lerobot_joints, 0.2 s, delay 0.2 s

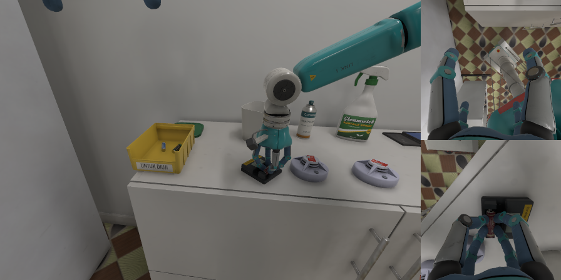R joints 47 80 -74 109 -106 65 -94, 373 -430 32, 1 -7 -100, 74 -67 5, 14, tips 0 -13 122, 15 0 123, 0 14 122, -14 0 122. L joints 133 21 -98 86 -44 73 -12, 347 -66 359, 0 0 -100, 0 -100 0, 126, tips 0 73 123, 73 0 123, 0 -73 123, -73 0 123. Torso joints 546. Camera 148 -55 312, 71 -55 -44, -61 -79 0
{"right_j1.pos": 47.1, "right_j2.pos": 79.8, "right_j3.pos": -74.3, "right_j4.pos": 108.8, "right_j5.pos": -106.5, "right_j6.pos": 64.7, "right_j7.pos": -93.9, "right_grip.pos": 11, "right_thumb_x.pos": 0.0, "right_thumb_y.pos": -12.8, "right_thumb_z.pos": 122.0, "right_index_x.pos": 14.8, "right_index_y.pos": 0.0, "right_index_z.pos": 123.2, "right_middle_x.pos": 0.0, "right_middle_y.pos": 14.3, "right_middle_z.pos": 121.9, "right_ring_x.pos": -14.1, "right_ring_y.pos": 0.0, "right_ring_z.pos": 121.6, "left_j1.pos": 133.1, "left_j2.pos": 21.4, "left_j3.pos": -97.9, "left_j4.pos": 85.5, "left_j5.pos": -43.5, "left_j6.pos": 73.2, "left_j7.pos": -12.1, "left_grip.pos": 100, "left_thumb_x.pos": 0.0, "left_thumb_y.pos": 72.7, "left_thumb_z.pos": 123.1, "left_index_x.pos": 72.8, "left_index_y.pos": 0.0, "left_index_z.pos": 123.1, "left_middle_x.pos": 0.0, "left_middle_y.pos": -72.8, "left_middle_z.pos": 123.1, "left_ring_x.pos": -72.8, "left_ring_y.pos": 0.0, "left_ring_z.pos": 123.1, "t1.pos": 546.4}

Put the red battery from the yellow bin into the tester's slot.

{"right_j1.pos": 47.6, "right_j2.pos": 80.6, "right_j3.pos": -73.8, "right_j4.pos": 109.6, "right_j5.pos": -105.4, "right_j6.pos": 65.2, "right_j7.pos": -94.2, "right_grip.pos": 23, "right_thumb_x.pos": 0.0, "right_thumb_y.pos": -23.5, "right_thumb_z.pos": 122.9, "right_index_x.pos": 25.8, "right_index_y.pos": 0.0, "right_index_z.pos": 123.2, "right_middle_x.pos": 0.0, "right_middle_y.pos": 23.3, "right_middle_z.pos": 122.4, "right_ring_x.pos": -24.2, "right_ring_y.pos": 0.0, "right_ring_z.pos": 122.1, "left_j1.pos": 133.2, "left_j2.pos": 21.4, "left_j3.pos": -97.9, "left_j4.pos": 85.6, "left_j5.pos": -43.5, "left_j6.pos": 73.2, "left_j7.pos": -12.1, "left_grip.pos": 100, "left_thumb_x.pos": 0.0, "left_thumb_y.pos": 72.7, "left_thumb_z.pos": 123.1, "left_index_x.pos": 72.8, "left_index_y.pos": 0.0, "left_index_z.pos": 123.1, "left_middle_x.pos": 0.0, "left_middle_y.pos": -72.8, "left_middle_z.pos": 123.1, "left_ring_x.pos": -72.8, "left_ring_y.pos": 0.0, "left_ring_z.pos": 123.1, "t1.pos": 546.4}
